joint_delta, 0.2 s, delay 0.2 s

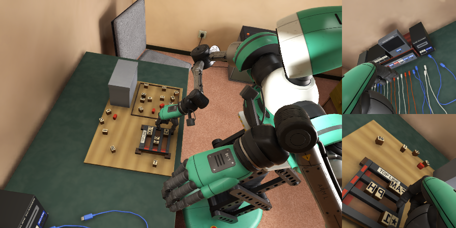R joints 41 51 -64 136 17 -99 86, 383 -139 65, 0 0 -100, 95 -31 0, 20, tips 15 22 124, 15 71 126, 7 43 67, -10 40 59, -21 39 54. L joints 104 68 -53 109 84 -104 37, 438 302 449, 0 0 -100, -100 0 0, 96, tips 15 12 123, 21 -106 124, 4 -106 125, -13 -107 122, -28 -104 102. Torso joints 282. Base. Camera 583 498 902, -21 -64 -74, -98 18 12

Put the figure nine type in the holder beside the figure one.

R452770585525623781387501t500499500i500501500m499500507r500500504l500500504 L500501500500500501499500 B500500500
